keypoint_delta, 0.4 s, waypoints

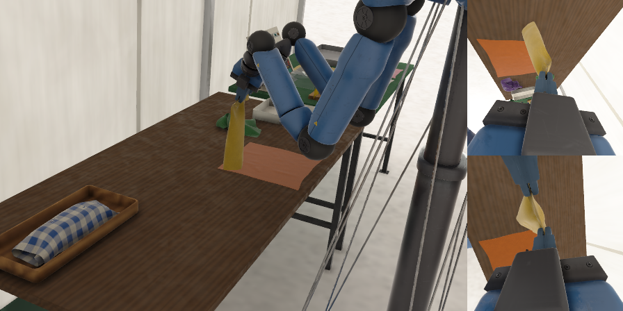R 89 510 1729, -56 82 -9, -79 -49 37, 3. L 61 509 1642, -17 85 50, -85 -39 35, 2. Base. Camera 1632, 3 40 92, 100 -7 0

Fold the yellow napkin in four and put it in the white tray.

R501500502503503498496498501 L501500501503502499495498502 B500423500
